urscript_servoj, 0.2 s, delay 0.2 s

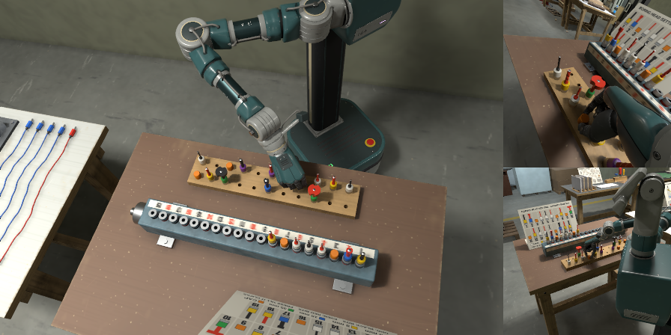R joints 81 115 -97 125 81 -37 28, 359 -409 824, 4 23 -97, 98 -18 0, 7, tips 15 30 125, 16 62 126, 6 43 74, -10 40 66, -21 39 59. Torso joints 576. Base. Camera 808 -673 1874, -47 13 -87, 49 86 -13
servoj([1.4169, 2.0042, -1.6919, 2.1754, 1.4079, -0.6381, 0.4820])
rq_move(235)
set_thumb([0.015, 0.030, 0.125])
set_index([0.016, 0.062, 0.126])
set_middle([0.006, 0.043, 0.074])
set_ring([-0.010, 0.040, 0.066])
set_little([-0.021, 0.039, 0.059])
set_torso([0.576])
set_base([0.000, 0.000, 0.0000])

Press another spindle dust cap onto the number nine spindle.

servoj([1.4202, 2.0139, -1.6524, 2.1823, 1.4411, -0.6740, 0.4684])
rq_move(255)
set_thumb([0.018, 0.058, 0.113])
set_index([0.021, 0.035, 0.113])
set_middle([0.006, 0.044, 0.069])
set_ring([-0.010, 0.040, 0.061])
set_little([-0.020, 0.040, 0.056])
set_base([0.000, 0.000, -0.0002])
